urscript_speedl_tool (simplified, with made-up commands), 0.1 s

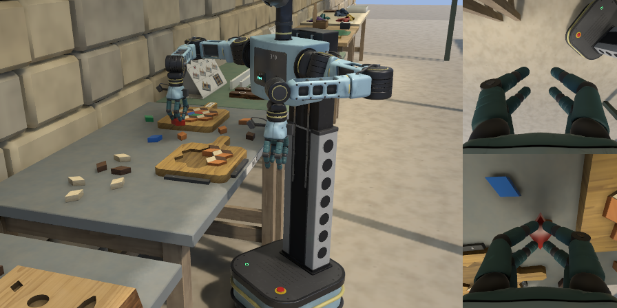R -229 581 1988, 0 100 0, 40 0 91, 4, tips 19 -9 130, 19 11 130, -19 13 130, -19 -11 130. L 127 557 1411, 0 100 0, 34 0 94, 31, tips 18 24 131, 19 -24 131, -19 -24 131, -19 24 131. Base. Camera 672, 0 35 94, 100 1 0

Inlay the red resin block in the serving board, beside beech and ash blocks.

right: speedl(in_tool([-0.211, -0.170, 0.002, -0.02, -0.01, 0.34]), a=5)
right: rq_move(255)
right: set_thumb([0.000, 0.000, 0.000])
right: set_index([0.000, 0.000, 0.000])
right: set_middle([0.000, 0.000, 0.000])
right: set_ring([0.000, 0.000, 0.000])
left: speedl(in_tool([-0.002, -0.002, 0.001, 0.00, 0.00, 0.00]), a=5)
left: rq_move(184)
left: set_thumb([0.000, 0.000, 0.000])
left: set_index([0.000, 0.000, 0.000])
left: set_middle([0.000, 0.000, 0.000])
left: set_ring([0.000, 0.000, 0.000])
set_base([0.000, 0.000, 0.00])
